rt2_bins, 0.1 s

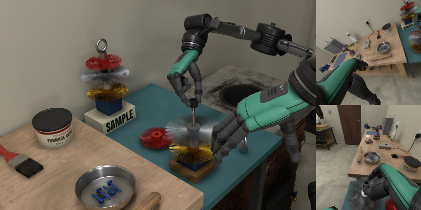R 528 12 234, -38 37 -85, 70 71 0, 8, tips 15 32 124, 15 63 125, 7 45 62, -10 42 56, -22 42 51. L 361 403 385, 0 0 -100, -100 0 0, 96, tips 15 12 123, 21 -106 124, 4 -106 125, -13 -107 122, -28 -104 102. Base. Camera 380 930 793, 22 -82 -52, -97 -23 -5

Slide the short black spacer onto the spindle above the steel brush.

0 128 128 126 128 128 128 255 128 128 128 128 128 128 128 128 128 128 128 128 128 128 128 128 128 128 128 128 128 0 128 128 128 128 128 128 128 128 128 128 128 128 128 128 128 128 128 128
